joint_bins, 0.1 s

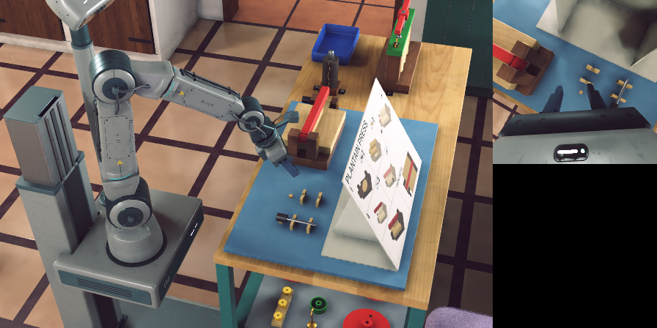R joints -31 -3 1 128 0 25 1, 429 233 114, 41 26 -87, 53 -85 0, 46. Torso joints 351. Base. Camera 813 -1171 1398, -26 71 -66, 95 31 -4

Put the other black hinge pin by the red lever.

133 126 129 133 116 128 148 107 128 128 128 128
